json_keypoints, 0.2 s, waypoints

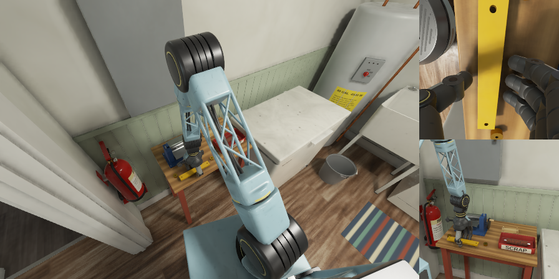R 562 126 28, 0 0 -100, 95 31 0, 49, tips 0 -37 176, 30 35 178, 0 35 178, -30 35 178. Camera 16 183 916, 64 -18 -75, -27 -96 0
{"arm": {"points": [561.2, 126.0, 148.3, 528.7, 115.8, 28.2, 594.4, 136.9, 28.4], "thumb": [0.0, -37.1, 175.5], "index": [30.3, 35.5, 177.8], "middle": [0.0, 35.2, 178.0], "ring": [-30.3, 35.2, 178.2]}}

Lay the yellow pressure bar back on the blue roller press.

{"arm": {"points": [561.3, 126.0, 148.3, 533.0, 117.1, 28.2, 590.4, 135.6, 28.5], "thumb": [0.0, -33.6, 175.5], "index": [30.3, 30.5, 177.8], "middle": [0.0, 30.3, 178.0], "ring": [-30.3, 30.7, 178.2]}}
